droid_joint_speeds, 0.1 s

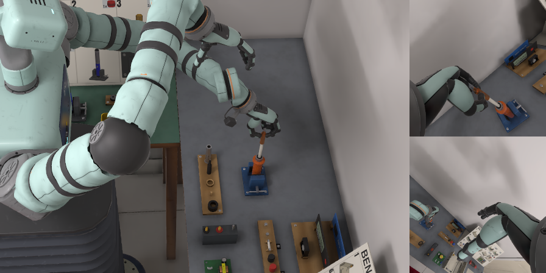R joints 139 53 -85 95 -108 105 -141, 404 -12 639, 0 0 -100, 100 0 0, 81, tips 13 -10 103, 18 89 104, 3 90 105. L joints 49 34 -45 95 54 -87 83, 556 120 214, 6 -14 -99, -100 1 -6, 3, tips 15 -26 91, 15 -46 92, 6 -37 54. Torso joints 365. Base. Camera 260 -884 1561, 8 60 -80, 100 -8 4

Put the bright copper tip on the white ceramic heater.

[0.00, 0.00, 0.00, 0.00, 0.00, 0.00, 0.00, 0.00, 0.000, 0.000, 0.000, 0.000, 0.000, 0.000, 0.000, 0.000, 0.000, -0.02, -0.02, -0.01, -0.05, -0.06, 0.07, -0.04, 1.00, 0.000, 0.000, 0.000, 0.000, 0.000, 0.000, 0.000, 0.000, 0.000, 0.000, 0.000, 0.000, 0.00]
